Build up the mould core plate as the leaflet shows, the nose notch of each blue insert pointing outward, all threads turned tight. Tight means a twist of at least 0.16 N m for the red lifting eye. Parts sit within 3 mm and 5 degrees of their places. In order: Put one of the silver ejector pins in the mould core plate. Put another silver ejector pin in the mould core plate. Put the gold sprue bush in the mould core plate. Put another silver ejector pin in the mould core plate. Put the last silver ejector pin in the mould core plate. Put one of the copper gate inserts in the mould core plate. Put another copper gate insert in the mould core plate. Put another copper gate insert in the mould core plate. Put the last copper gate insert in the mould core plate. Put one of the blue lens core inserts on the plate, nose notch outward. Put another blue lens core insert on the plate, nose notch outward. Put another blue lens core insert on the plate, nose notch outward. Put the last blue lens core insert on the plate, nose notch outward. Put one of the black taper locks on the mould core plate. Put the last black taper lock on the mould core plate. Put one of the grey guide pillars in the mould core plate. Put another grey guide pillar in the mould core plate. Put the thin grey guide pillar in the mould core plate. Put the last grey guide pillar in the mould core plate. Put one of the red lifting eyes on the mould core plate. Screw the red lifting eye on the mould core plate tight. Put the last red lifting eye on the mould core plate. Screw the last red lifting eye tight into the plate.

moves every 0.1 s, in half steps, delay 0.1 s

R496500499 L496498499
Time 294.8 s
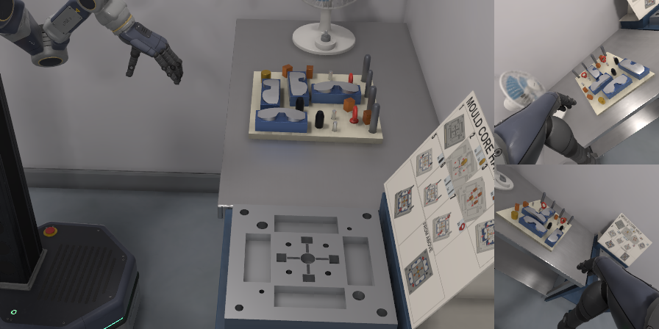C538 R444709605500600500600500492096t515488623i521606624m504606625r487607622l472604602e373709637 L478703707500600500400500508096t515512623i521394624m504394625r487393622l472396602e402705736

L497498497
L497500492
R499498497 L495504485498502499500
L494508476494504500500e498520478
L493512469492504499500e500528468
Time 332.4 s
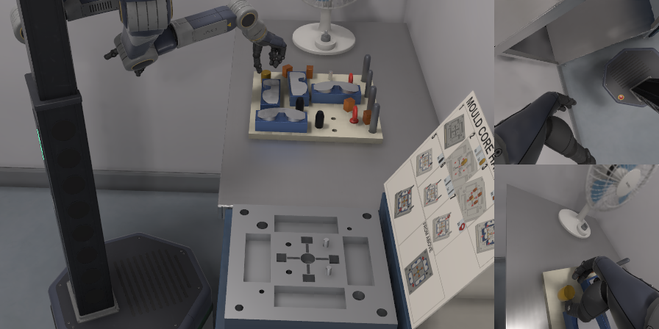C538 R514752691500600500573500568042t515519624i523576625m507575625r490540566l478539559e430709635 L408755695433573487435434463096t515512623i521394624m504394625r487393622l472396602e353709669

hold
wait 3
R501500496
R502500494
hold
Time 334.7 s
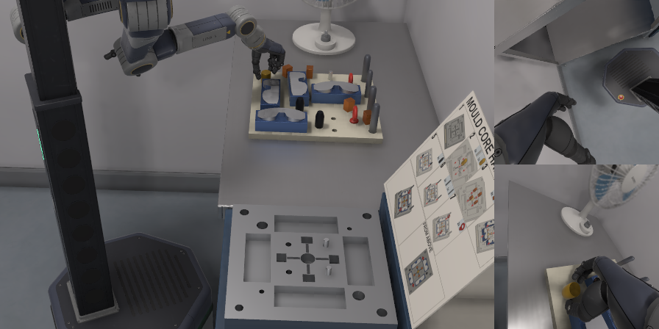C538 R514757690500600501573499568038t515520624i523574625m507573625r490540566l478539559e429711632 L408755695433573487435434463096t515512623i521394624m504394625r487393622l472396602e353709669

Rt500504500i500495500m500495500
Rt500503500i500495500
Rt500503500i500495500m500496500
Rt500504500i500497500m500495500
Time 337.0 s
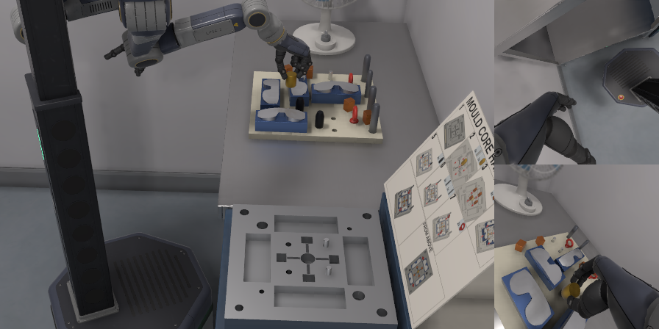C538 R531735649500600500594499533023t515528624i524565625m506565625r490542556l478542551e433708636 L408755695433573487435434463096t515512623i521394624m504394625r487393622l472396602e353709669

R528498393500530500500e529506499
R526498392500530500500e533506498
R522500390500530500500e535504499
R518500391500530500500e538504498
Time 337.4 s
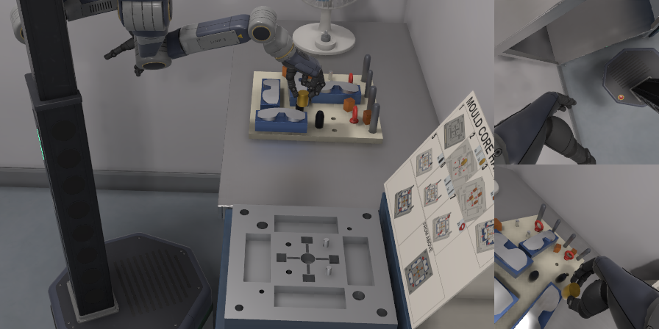C538 R537736626500600501599500511023t515528624i524565625m506565625r489543556l478542551e440710636 L408755695433573487435434463096t515512623i521394624m504394625r487393622l472396602e353709669

R516498390498532499500e542504497
R514498391498532499500e545504496
R510500390500530500500e550502494
R508500389500530500500e553500491
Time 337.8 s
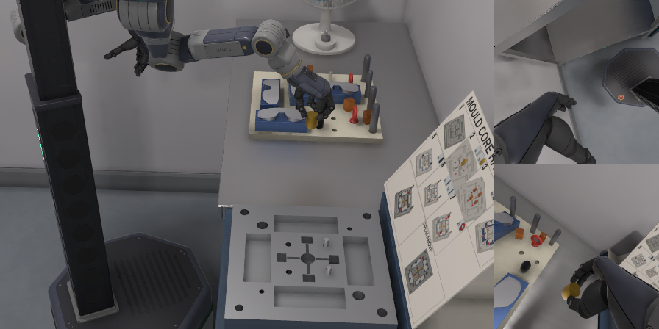C538 R541736602500600500599500487023t515528624i524565625m506565625r489543556l478542551e449711635 L408755695433573487435434463096t515512623i521394624m504394625r487393622l472396602e353709669

R505498390498530499500e555500487
R503498391498530499500e556500484
R499500390500530500500e560500479
R497500389500530500500e562498475
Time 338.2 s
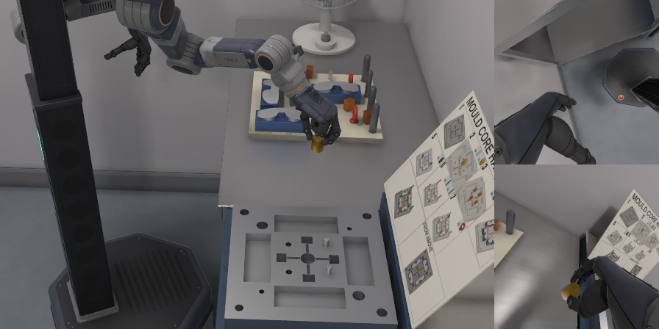C538 R543736577500600500593500464023t515528624i524565625m506565625r489543556l478542551e462711633 L408755695433573487435434463096t515512623i521394624m504394625r487393622l472396602e353709669

R495498390498530499500e562496473
R492498391498530499500e562494469
R489498392500530500500e562494463
R488498392501530498500e562492458
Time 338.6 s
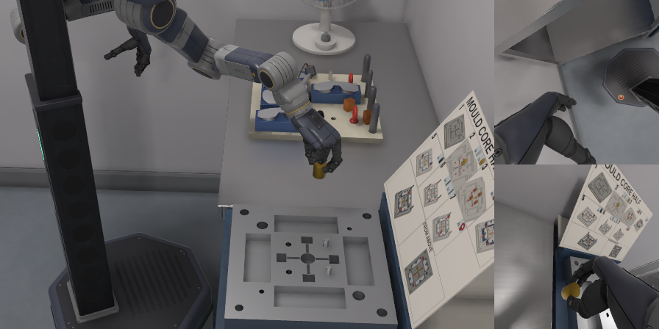C538 R542737552500600500582500443023t515528624i524565625m506565625r489543556l478542551e476710626 L408755695433573487435434463096t515512623i521394624m504394625r487393622l472396602e353709669

R484500390499530497500e559490455
R481500391498530499500e555488449
R480502395498528499500e552486445
R477506396498528499500
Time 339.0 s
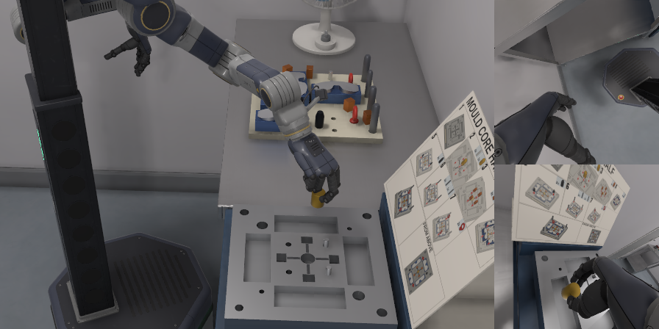C538 R539737528500600501567500426023t515528624i524565625m506565625r489543556l478542551e490707615 L408755695433573487435434463096t515512623i521394624m504394625r487393622l472396602e353709669

R476510398498528499500
R477520411500524500500
R481528430498520499500
R486528454498514499500
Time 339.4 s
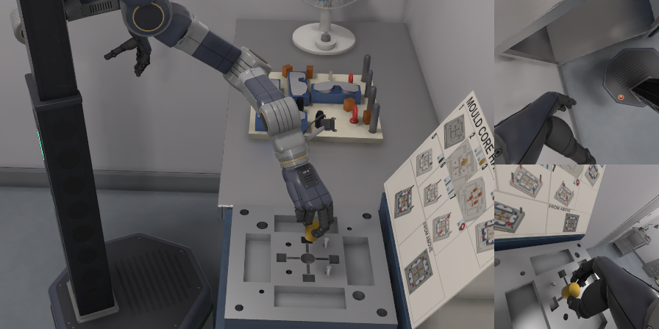C538 R535741507500600501552501414023t514528624i524565625m506565625r489543556l478542551e500705602 L408755695433573487435434463096t515512623i521394624m504394625r487393622l472396602e353709669

R491522475498508499500
R494512489
R496502499
hold
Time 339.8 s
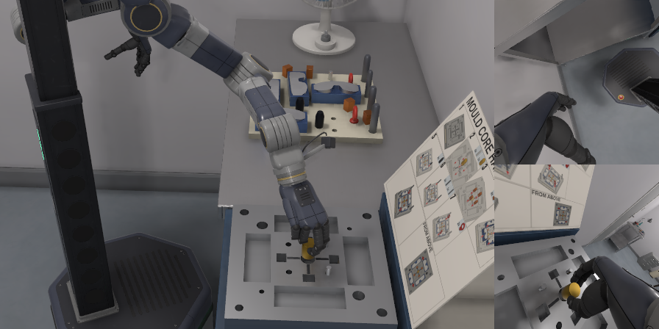C538 R533746501500600500547500412023t514528624i524565625m506565625r489543556l478542551e500706597 L409755695433573487435434463096t515512623i521394624m504394625r487393622l472396602e353709669

hold
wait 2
R497496503
R494496504
Rt503516495i499490497
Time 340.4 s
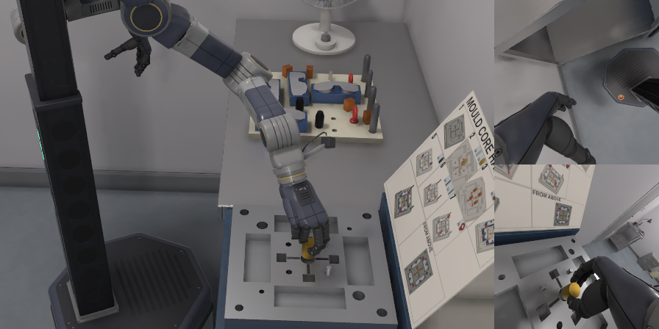C538 R533746501500600500547500412023t514528624i524565625m506565625r489543556l478542551e500706597 L409755695433573487435434463096t515512623i521394624m504394625r487393622l472396602e353709669

hold
hold
hold
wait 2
R497498501
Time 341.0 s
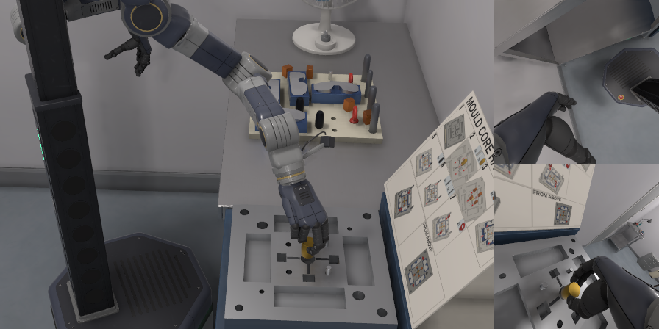C538 R533746502500600500547500412023t515528624i524565625m506565625r489543556l478542551e500706598 L408755695433573487435434463096t515512623i521394624m504394625r487393622l472396602e353709669

R498502499
R498504499
R499504497
R499504497
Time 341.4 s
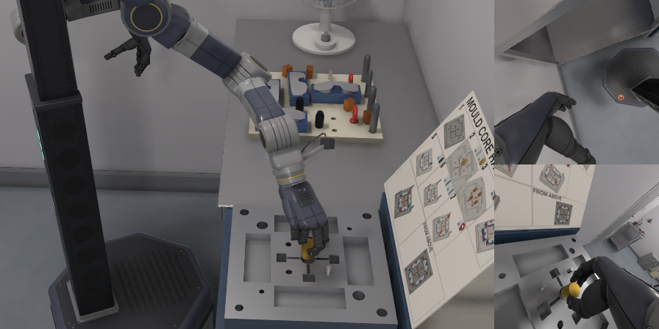C538 R533747501500600500547500412023t515528624i524565625m506565625r489543556l478542551e499706598 L408755695433573487435434463096t515512623i521394624m504394625r487393622l472396602e353709669

R498504499
R497504501
R497504501
R497502501e503496503
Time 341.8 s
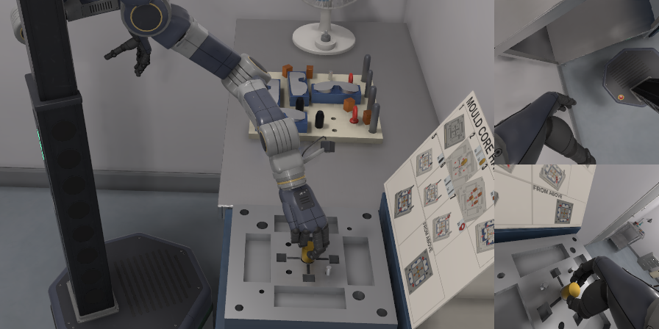C538 R533749501500600500547500412023t515528624i524565625m506565625r489543556l478542551e499707597 L408755695433573487435434463096t515512623i521394624m504394625r487393622l472396602e353709669

R497502501
R497504501
R497506501
R497506501
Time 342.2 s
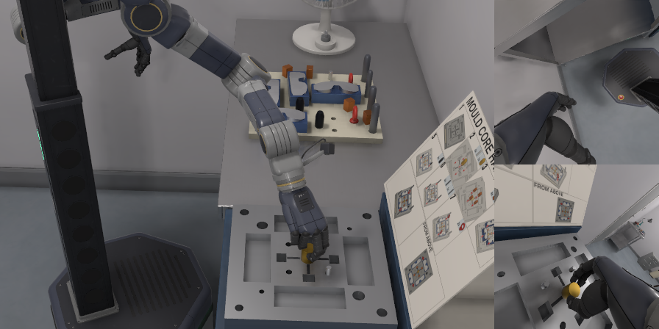C538 R533750501500600500547500412023t515528624i524565625m506565625r489543556l478542551e499707597 L409755695433573487435434463096t515512623i521394624m504394625r487393622l472396602e353709669

R497508501
R497508501
R497506501
R497506501
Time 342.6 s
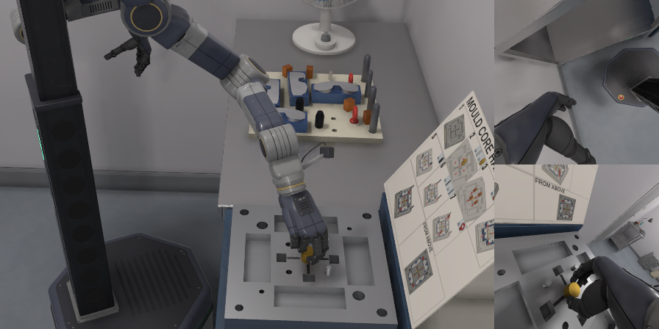C538 R533752501500600500547500412023t515528624i524565625m506565625r489543556l478542551e498708597 L408755695433573487435434463096t515512623i521394624m504394625r487393622l472396602e353709669

R497508501
R497506501
hold
hold
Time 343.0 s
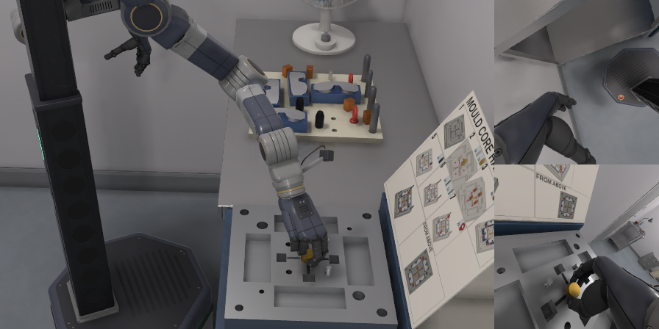C538 R533754501500600500547499412023t515527624i524565625m506565625r489543556l478542551e497708597 L408755695433573487435434463096t515512623i521394624m504394625r487393622l472396602e353709669

R497500501t501509498i499495499m500496499
Rt500499500i500499500m500499500
Rt500499500i500502500m500502500
R497496501t500497500i500503500m500503500
R497482501t500497500i500504500m500504500
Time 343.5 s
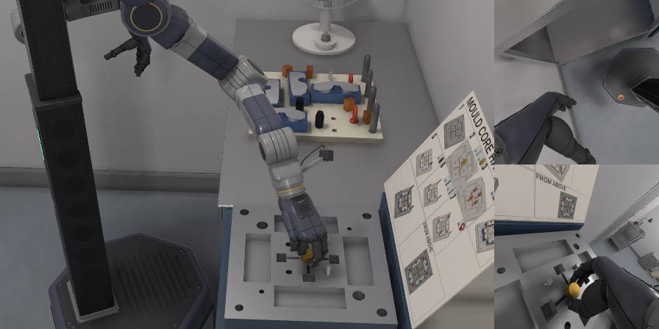C538 R533754501501600499547499412025t515526624i525566626m506566625r489543556l478542551e497708597 L408755695433573487435434463096t515512623i521394624m504394625r487393622l472396602e353709669

R499466504t500495500i500507500m500506500r500499502l500499501
R502456522500494500500i500505500r501496504l501497503
R505452547500486500500i499503500r500499505l500498504
R509460575500480500500r500499503l501499506e484500550
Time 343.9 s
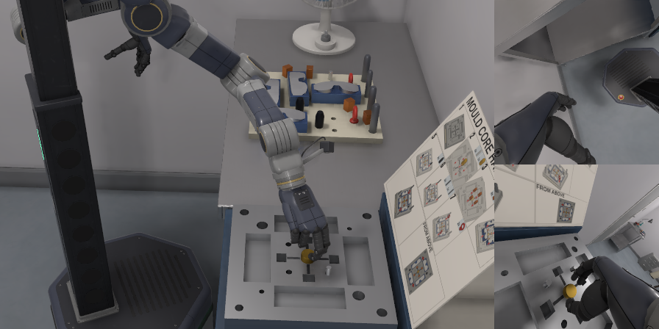C538 R533748503500600500549500413036t515521624i525573626m506572625r490542558l478541552e498707599 L408755695433573487435434463096t515512623i521394624m504394625r487393622l472396602e353709669

R513472596500474500500r500501505l501500505e468506563
R516482606500472500500e455512564
R513490607502472501500l501499502e448514561
R515496607502470501500r500500502e443512555
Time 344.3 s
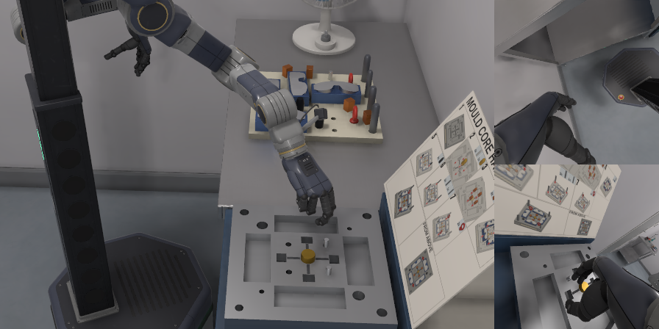C538 R536742523501600499564499423038t515520624i524573626m506573625r490541563l479540558e491709612 L408755695433573487435434463096t515512623i521394624m504394625r487393622l472396602e353709669

R515500607502470501500l500500501e439510551
R514500609502470501500r500499501e438508546
R515500607500470500500r500499501e441506541
R515500607500472500500
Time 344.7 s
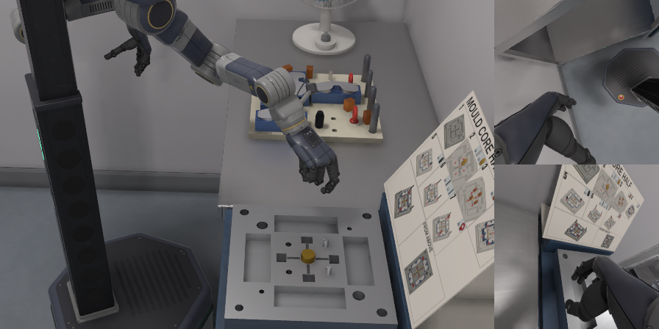C538 R540741547500600499580499440038t515520624i524573626m506573625r490541565l479539559e477711623 L408755695433573487435434463096t515512623i521394624m504394625r487393622l472396602e353709669

R515498607502472501500
R516500606502470501500
R516500606502470501500
R515500607502470501500e461492523
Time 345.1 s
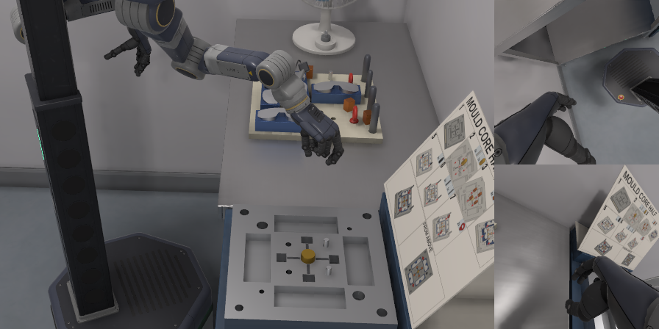C538 R544741572501600499591499459038t515520624i524573626m506573625r490540566l479539559e464712630 L408755695433573487435434463096t515512623i521394624m504394625r487393622l472396602e353709669

R515498607500470500500e465490523
R517498608500472500500e469492518
R517500608502472501500e475492514
R516500606502470501500e482492512
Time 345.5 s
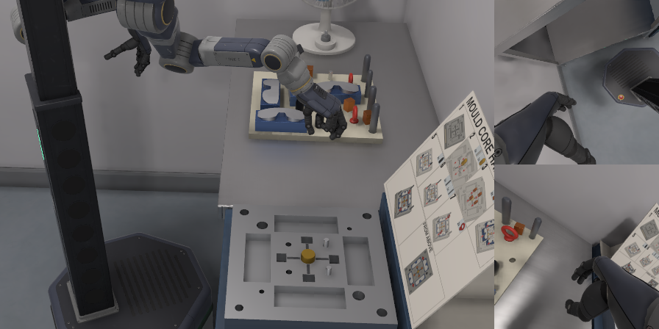C538 R547741596500600499598500480038t515520624i524573626m506573625r490540566l479539559e456710635 L408755695433573487435434463096t515512623i521394624m504394625r487393622l472396602e353709669

R516500606500470500500e487490512
R515498607501470498500e490488513
R516498606503472499500
R516500606502472501500
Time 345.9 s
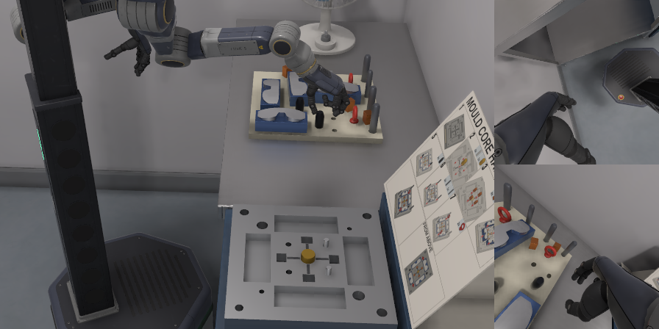C538 R551741620500600499600500503038t515520624i524573626m506573625r490540566l479539559e453708637 L408755695433573487435434463096t515512623i521394624m504394625r487393622l472396602e353709669

R516500606500470500500
R516500606501470498500
R516500606503472499500e515478517
R514498605502472501500e522472520
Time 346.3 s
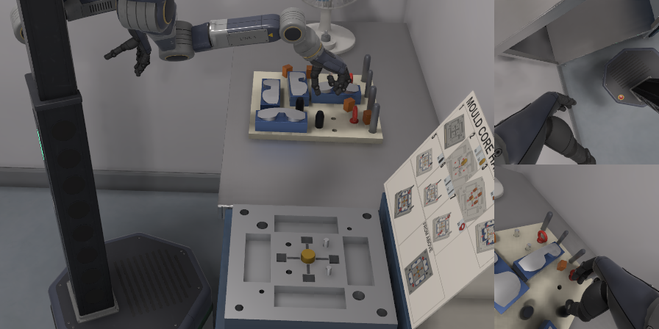C538 R555742645500600499597500526038t515520624i524573626m506573625r490540566l479539559e455705640 L408755695433573487435434463096t515512623i521394624m504394625r487393622l472396602e353709669

R516498606500470500500e526474515
R516502606501470498500e532474513
R517506604503472499500
R515520601503472499500
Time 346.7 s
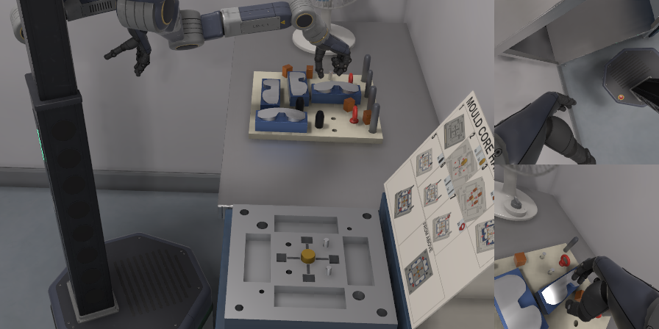C538 R558742669500600499588501547038t515520624i524573626m506573625r490540566l479539559e461699644 L408755695433573487435434463096t515512623i521394624m504394625r487393622l472396602e353709669

R514534594501474498500
R511540580500478500500
R509540564502482501500
R507536542503488499500
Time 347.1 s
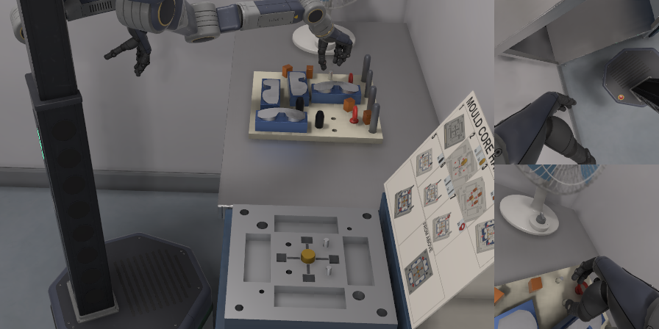C538 R561748690500600499577501563038t515520624i524573626m506573625r490540566l479539559e471694643 L408755695433573487435434463096t515512623i521394624m504394625r487393622l472396602e353709669

R504530523503494499500
R501518509
hold
hold
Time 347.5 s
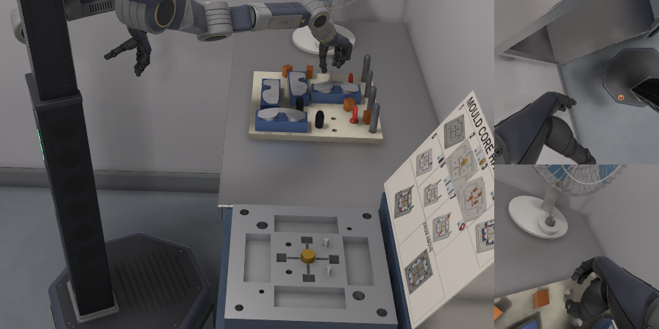C538 R563755697500600499573501568038t515520624i524573626m506573625r490540566l479539559e478692641 L408755695433573487435434463096t515512623i521394624m504394625r487393622l472396602e353709669

hold
hold
hold
R500498496
R500498494
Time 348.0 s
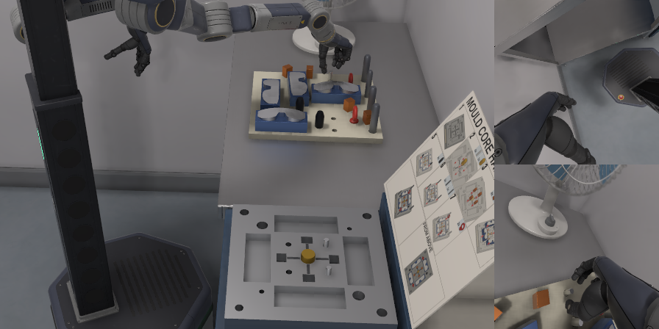C538 R563755697500600500573500568038t515520624i524573626m506573625r490540566l479539559e478693641 L408755695433573487435434463096t515512623i521394624m504394625r487393622l472396602e353709669

hold
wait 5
Rt500504500i500494500m500495500
hold
Rt500504500
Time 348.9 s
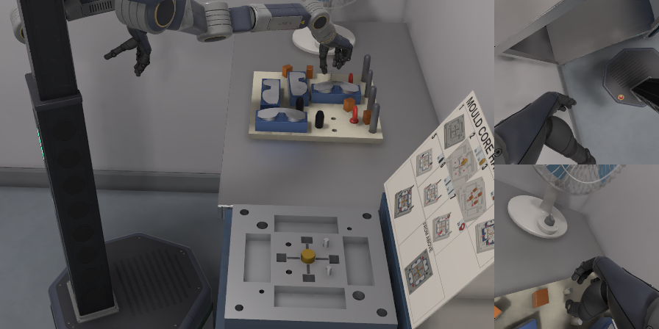C538 R563755696500600500573500568036t515521624i524572626m506572625r490540566l479539559e478693641 L408755695433573487435434463096t515512623i521394624m504394625r487393622l472396602e353709669

Rt500500501m499500500
Rt500505499i500497499m500498499r500500499
Rt500502500i500500499m500499500r500500501
R499504497t500505499i500498500m500497500r500500499
R499512497t500498501i500501501m500501501r500500501
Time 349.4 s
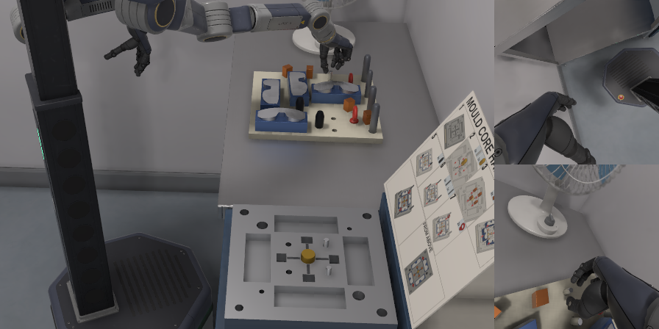C538 R563755697500600500573500568025t515527624i524566625m506567625r490540566l479539559e478693641 L408755695433573487435434463096t515512623i521394624m504394625r487393622l472396602e353709669

R497516497501498498500t500504500i500498500m500499500r500500499
R497516497t500499500i500501500m500501500r500500501
R499514497
R499506497i500502500
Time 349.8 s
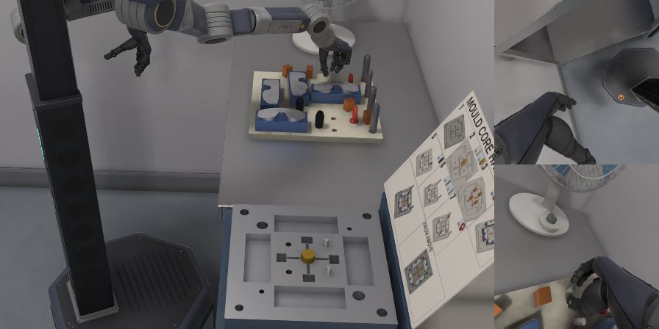C538 R563758697500600500573500569023t515528624i524565625m506567625r490540566l479539559e478694640 L408755695433573487435434463096t515512623i521394624m504394625r487393622l472396602e353709669

hold
hold
hold
Rt500504500i500496500m500495500
hold
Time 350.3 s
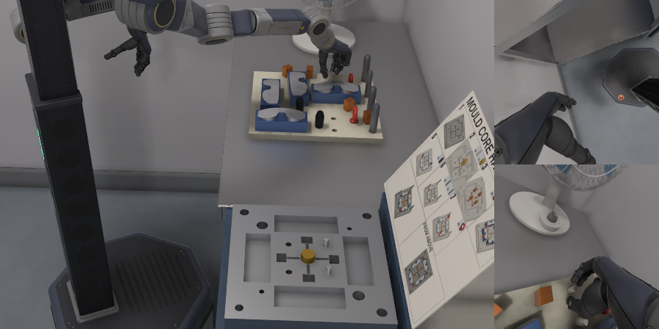C538 R563759697500600500573500569026t515527624i524567625m506567625r490540566l479539559e478694640 L408755695433573487435434463096t515512623i521394624m504394625r487393622l472396602e353709669

Ri500496500
Rt500503500i500495500m500495500
Rt500503500m500495500
Ri500495500m500495500
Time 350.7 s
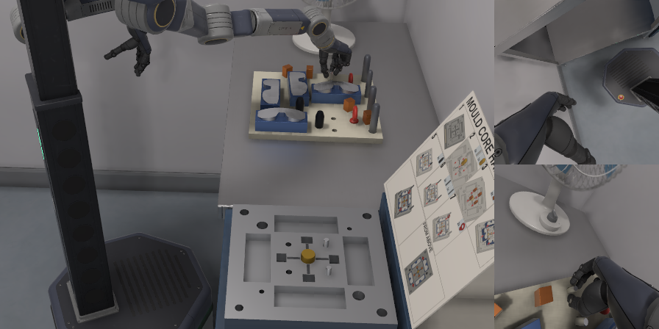C538 R563759696500600500573500569015t515531624i524561625m506561625r490540566l479539559e478694640 L408755695433573487435434463096t515512623i521394624m504394625r487393622l472396602e353709669

Rt500503500i500495500m500495500
Rt500503500i500495500m500495500
Rt500503500i500495500m500495500
Rt500499500m500495500
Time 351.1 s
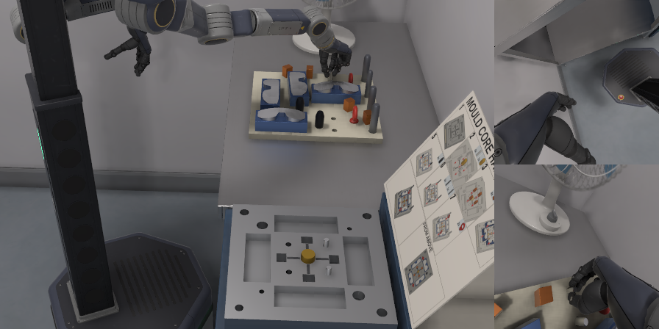C538 R563759696500600500573500569007t515534624i524556626m506555625r490540566l479539559e478694640 L408755695433573487435434463096t515512623i521394624m504394625r487393622l472396602e353709669

Rt500504499i499498499m500499499r500500499
Rt501510497i499496498m500497498r500500497l500500498
Rt501516495i499495497m500496497
Rt501514496r500500497l501500497
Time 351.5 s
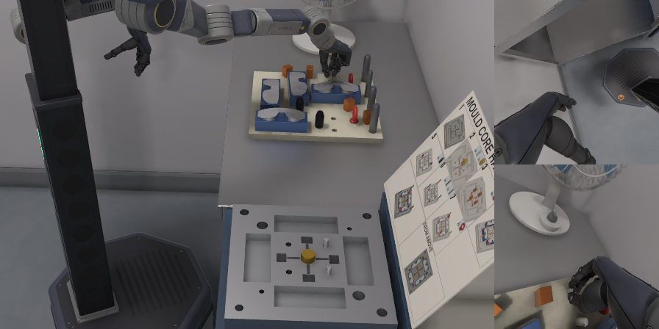C538 R563759697500600500573500569004t516535624i524555625m506554625r490540565l479539558e478694640 L408755695433573487435434463096t515512623i521394624m504394625r487393622l472396602e353709669

R499490497i498492497m499493497r500500497
R499474497r500500497l501501498
R497456492500502500500m499493496r500500497l500500498e484488517
R493444480500506500500m500494497r500500497l500500498
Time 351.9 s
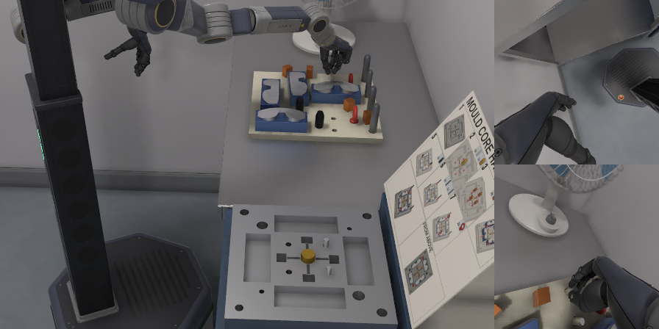C538 R563756696501600500573500569002t516537624i524555625m506553625r490540561l479540555e478694641 L408755695433573487435434463096t515512623i521394624m504394625r487393622l472396602e353709669

R489436459500512500500
R486434434500518500500m500495498r500501497l500501498
R482436417500522500500
R478444409499526502500
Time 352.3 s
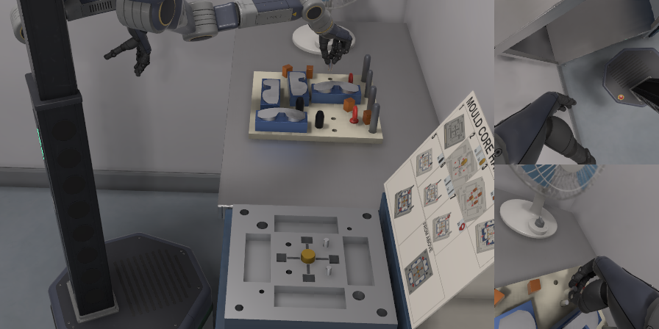C538 R560742686501600500580499560002t516537624i524555625m506553625r490540558l479540553e468694645 L408755695433573487435434463096t515512623i521394624m504394625r487393622l472396602e353709669

R479460403499528502500r499501499l500501498e460512503
R478480399497528501500e462516498
R478492394497530501500e467522491
R477498392499530502500r500501499e470524488
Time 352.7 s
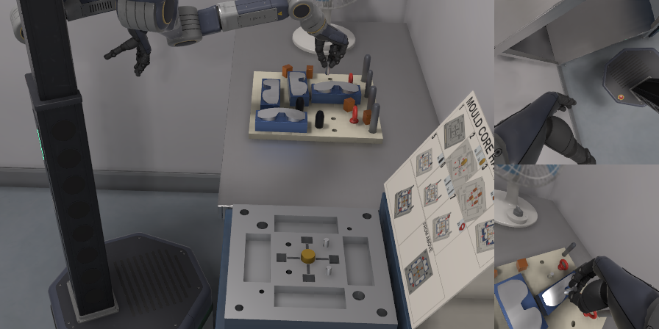C538 R556735664501600500591499542002t516537624i524555625m506553625r490541557l478541551e458698645 L408755695433573487435434463096t515512623i521394624m504394625r487393622l472396602e353709669

R475500391500530500500e473524487
R476498393498530499500e476522486
R476498393497530501500e482518486
R477500392499530502500e488516487
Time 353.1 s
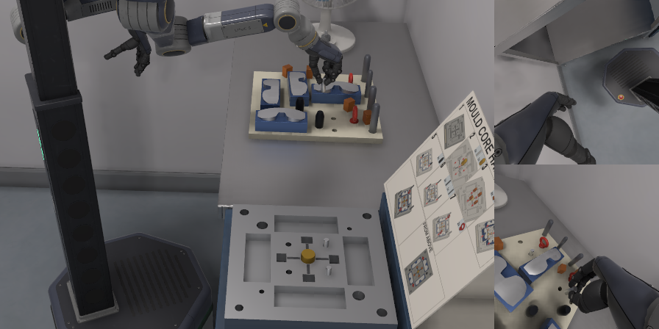C538 R551734641501600500598499520002t516537624i524555625m506553625r490542556l478541551e452704642 L408755695433573487435434463096t515512623i521394624m504394625r487393622l472396602e353709669

R476504393500530500500e490518487
R475504395498530499500e493516486
R476502393498530499500e499514487
R476502393500530500500e504510489
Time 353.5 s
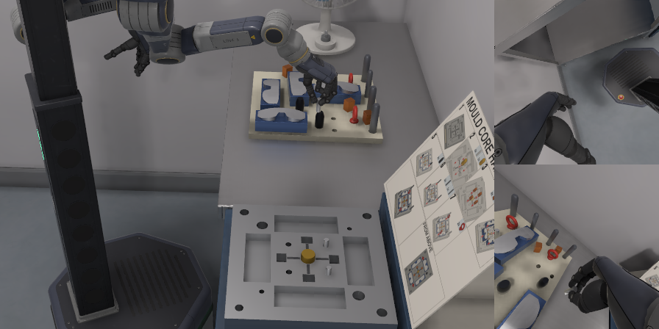C538 R546735617501600499600499497002t516537624i524555625m506553625r490542556l478541551e449707639 L408755695433573487435434463096t515512623i521394624m504394625r487393622l472396602e353709669

R476504393499530502500
R475502395499530502500
R475502395498530499500
R475502395499530497500
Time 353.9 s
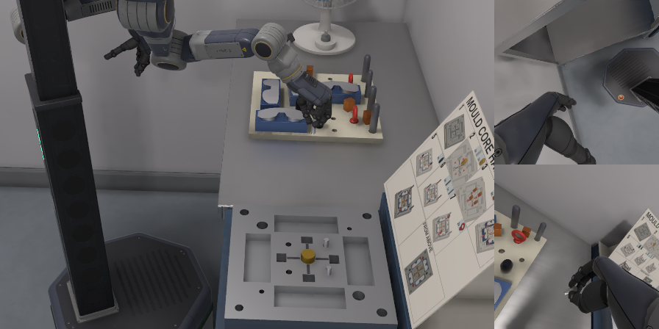C538 R541736594501600499597499474002t516537624i524555625m506553625r490542556l478541551e451710636 L408755695433573487435434463096t515512623i521394624m504394625r487393622l472396602e353709669

R476504393500530500500
R476502393500530500500e539504488
R475502395498530499500e543502485
R475502395498530499500
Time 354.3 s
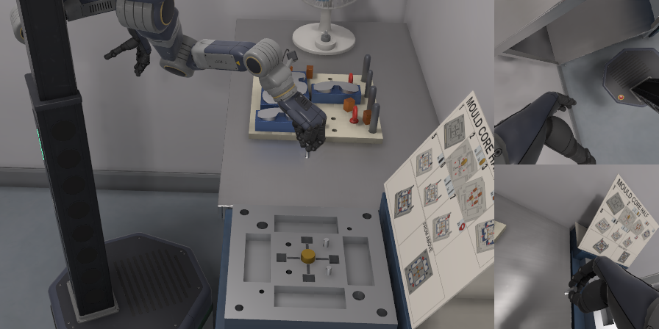C538 R536737571501600499588498452002t516537624i524555625m506553625r490542556l478541551e458712632 L408755695433573487435434463096t515512623i521394624m504394625r487393622l472396602e353709669

R475504395500530500500
R475504395500530500500
R475504395499530497500
R475504397499530497500
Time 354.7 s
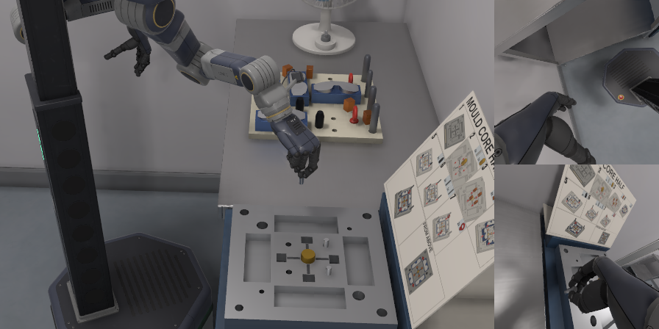C538 R531738547501600498575498433002t516537624i524555625m506553625r490542556l478541551e470713626 L408755695433573487435434463096t515512623i521394624m504394625r487393622l472396602e353709669

R475508397498530499500t499512496i498491497m500496498r500501500e558496457
R476510398498530499500
R477514407498526499500
R481518419499522497500
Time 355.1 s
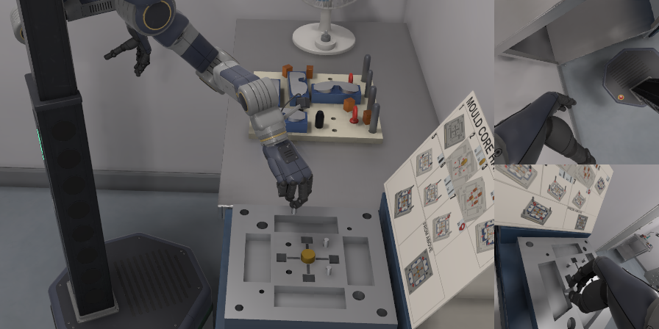C538 R526740524501600498557498418002t515537624i524555625m506553625r490543556l478541551e483713616 L408755695433573487435434463096t515512623i521394624m504394625r487393622l472396602e353709669

R486520438499518497500
R490520461498512499500
R493516480498506499500
hold
